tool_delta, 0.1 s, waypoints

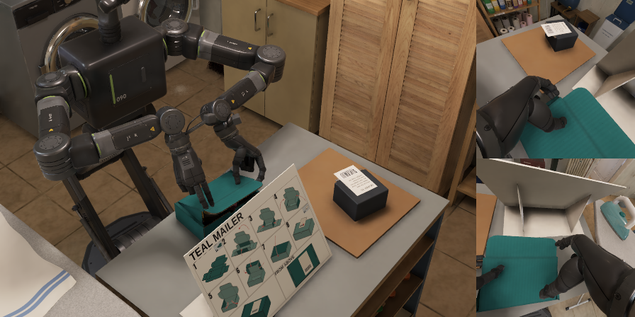R -112 1245 1301, 20 95 26, 27 20 -94, 96, tips 15 -12 123, 24 105 124, 6 106 125, -10 40 66, -22 39 59. L 13 1311 1398, -3 72 -69, -88 -34 -32, 50, tips 15 -14 124, 24 -80 125, 6 -79 125, -10 -40 66, -21 -39 60. Base. Camera 2279, -1 66 75, 100 1 0

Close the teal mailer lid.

R522483502512461454500t500500500i500500500m500500500r500500500l501500500 L499499501499500500499t500499500i500500500m500500500r500500500l500500500 B500500500
